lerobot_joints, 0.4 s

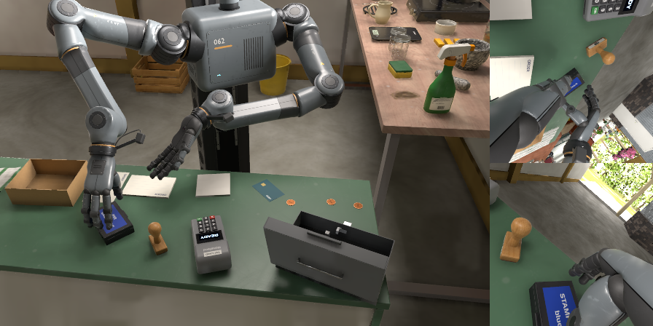R joints 46 120 -81 126 39 -32 88, 477 -499 61, 5 -2 -100, 89 -45 6, 96, tips 17 -10 123, 29 103 124, 6 103 124, -18 103 121. L joints 64 12 -83 100 -8 -30 -105, 416 -346 187, 29 -87 41, -13 39 91, 28, tips 58 -103 74, 33 -142 96, 6 -153 101, -22 -144 97. Torso joints 563. Camera 1315 -459 766, -75 29 -60, 38 92 -3
{"right_j1.pos": 45.6, "right_j2.pos": 119.9, "right_j3.pos": -80.7, "right_j4.pos": 126.4, "right_j5.pos": 38.7, "right_j6.pos": -32.3, "right_j7.pos": 88.4, "right_grip.pos": 100, "right_thumb_x.pos": 17.1, "right_thumb_y.pos": -9.8, "right_thumb_z.pos": 122.9, "right_index_x.pos": 28.8, "right_index_y.pos": 103.4, "right_index_z.pos": 124.4, "right_middle_x.pos": 5.6, "right_middle_y.pos": 102.7, "right_middle_z.pos": 124.4, "right_ring_x.pos": -17.6, "right_ring_y.pos": 102.7, "right_ring_z.pos": 120.9, "left_j1.pos": 63.7, "left_j2.pos": 12.0, "left_j3.pos": -82.7, "left_j4.pos": 99.9, "left_j5.pos": -8.2, "left_j6.pos": -29.6, "left_j7.pos": -105.4, "left_grip.pos": 29, "left_thumb_x.pos": 58.3, "left_thumb_y.pos": -103.0, "left_thumb_z.pos": 73.8, "left_index_x.pos": 33.3, "left_index_y.pos": -142.4, "left_index_z.pos": 96.4, "left_middle_x.pos": 5.6, "left_middle_y.pos": -152.8, "left_middle_z.pos": 101.4, "left_ring_x.pos": -21.9, "left_ring_y.pos": -144.2, "left_ring_z.pos": 97.1, "t1.pos": 562.8}

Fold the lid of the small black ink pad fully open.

{"right_j1.pos": 47.3, "right_j2.pos": 112.0, "right_j3.pos": -78.0, "right_j4.pos": 127.4, "right_j5.pos": 37.7, "right_j6.pos": -58.9, "right_j7.pos": 109.2, "right_grip.pos": 100, "right_thumb_x.pos": 17.3, "right_thumb_y.pos": -9.6, "right_thumb_z.pos": 123.2, "right_index_x.pos": 28.7, "right_index_y.pos": 103.3, "right_index_z.pos": 124.5, "right_middle_x.pos": 5.6, "right_middle_y.pos": 102.4, "right_middle_z.pos": 124.5, "right_ring_x.pos": -18.0, "right_ring_y.pos": 103.0, "right_ring_z.pos": 121.4, "left_j1.pos": 63.7, "left_j2.pos": 11.9, "left_j3.pos": -82.7, "left_j4.pos": 99.9, "left_j5.pos": -8.2, "left_j6.pos": -29.6, "left_j7.pos": -105.4, "left_grip.pos": 29, "left_thumb_x.pos": 58.7, "left_thumb_y.pos": -103.0, "left_thumb_z.pos": 74.5, "left_index_x.pos": 33.3, "left_index_y.pos": -142.2, "left_index_z.pos": 95.9, "left_middle_x.pos": 5.6, "left_middle_y.pos": -152.3, "left_middle_z.pos": 101.9, "left_ring_x.pos": -22.1, "left_ring_y.pos": -144.3, "left_ring_z.pos": 96.9, "t1.pos": 562.8}
